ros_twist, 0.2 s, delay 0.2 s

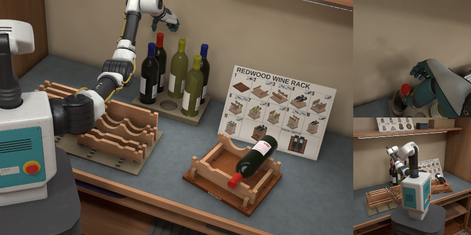R 608 -638 351, 41 3 -91, 24 -97 7, 56, tips 15 12 125, 21 82 125, 5 83 125, -12 83 122, -28 85 109. Base. Camera -1091 -21 1262, 73 -32 -61, -33 -94 10

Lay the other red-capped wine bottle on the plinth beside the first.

twist: {linear: {x: 0.010, y: -0.002, z: -0.002}, angular: {x: 0.10, y: -0.04, z: -0.27}}
gripper: {position: 0.056}
thumb: {thumb_x: 0.000, thumb_y: 0.000, thumb_z: 0.000}
index: {index_x: 0.000, index_y: 0.000, index_z: 0.000}
middle: {middle_x: 0.000, middle_y: 0.000, middle_z: 0.000}
ring: {ring_x: 0.000, ring_y: 0.000, ring_z: 0.000}
little: {little_x: 0.000, little_y: 0.000, little_z: 0.000}
cmd_vel: {linear: {x: 0.000, y: 0.000}, angular: {z: 0.00}}
